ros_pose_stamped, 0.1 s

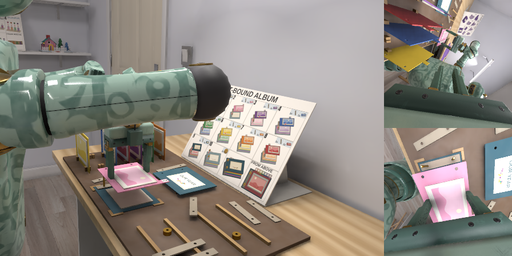R 399 -24 85, 0 0 -100, 100 1 0, 83. L 423 322 221, -20 -95 -24, 19 -28 94, 22. Camera 111 -741 401, 53 81 -25, 84 -54 5
right_pose: {position: {x: 0.3990, y: -0.0238, z: 0.0853}, orientation: {x: -0.705, y: -0.709, z: -0.002, w: 0.000}}
right_gripper: {position: 0.0829}
left_pose: {position: {x: 0.4226, y: 0.3223, z: 0.2205}, orientation: {x: 0.789, y: 0.013, z: -0.139, w: 0.599}}
left_gripper: {position: 0.0222}

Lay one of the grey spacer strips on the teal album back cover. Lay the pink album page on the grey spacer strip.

right_pose: {position: {x: 0.3988, y: -0.0157, z: 0.0838}, orientation: {x: -0.705, y: -0.709, z: 0.001, w: -0.003}}
right_gripper: {position: 0.0731}
left_pose: {position: {x: 0.4227, y: 0.3220, z: 0.2204}, orientation: {x: 0.789, y: 0.013, z: -0.139, w: 0.599}}
